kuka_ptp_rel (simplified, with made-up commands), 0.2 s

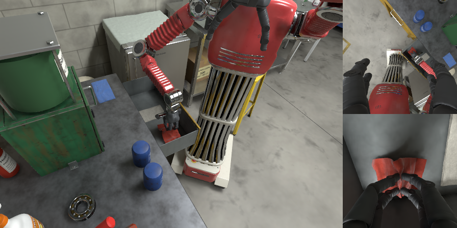R joints 18 49 -53 111 -138 81 10, 333 -264 743, -1 -1 -100, -77 -64 1, 0, tips 18 -5 147, 18 10 147, -18 8 147, -18 -7 147. L joints 125 -6 -80 51 -66 114 -25, 465 -76 1390, 0 0 -100, 0 -100 0, 126, tips 18 74 147, 18 -74 147, -18 -74 147, -18 74 147. Torso joints 519. Camera 1027 -123 1654, -65 -13 -75, -27 96 7

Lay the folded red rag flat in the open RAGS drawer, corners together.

R: PTP_REL {A1 1.66, A2 1.11, A3 0.37, A4 3.38, A5 1.65, A6 4.29, A7 0.51}
